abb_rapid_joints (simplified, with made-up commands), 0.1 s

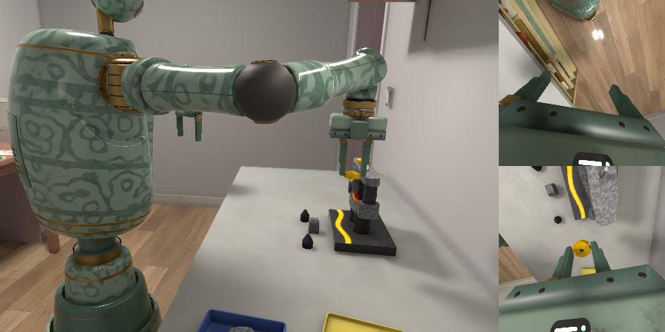R joints 97 76 -83 92 -129 118 -71, 456 -483 215, 1 1 -100, 74 -67 0, 33. L joints 103 56 -96 128 125 -105 114, 382 219 184, 0 0 -100, -15 99 0, 110. Torso joints 329. Base. Camera -146 -972 422, 54 80 -26, 83 -55 2
T_ROB_R: MoveAbsJ [96.9,75.7,-83.1,92.2,-129.5,118.1,-71.1], v10, fine, tool0;
T_ROB_R: g_MoveTo 33.4;
T_ROB_L: MoveAbsJ [103.1,56.0,-95.9,128.1,124.9,-105.2,113.6], v10, fine, tool0;
T_ROB_L: g_MoveTo 110.0;
Set_torso [329.1];
Set_base [0.0,0.0,0.0];

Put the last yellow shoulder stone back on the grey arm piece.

T_ROB_R: MoveAbsJ [103.7,67.0,-86.3,82.0,-131.7,123.4,-75.5], v500, fine, tool0;
T_ROB_R: g_MoveTo 27.5;
T_ROB_L: MoveAbsJ [103.4,56.1,-95.9,128.1,125.2,-105.4,113.6], v20, fine, tool0;
Set_torso [327.3];
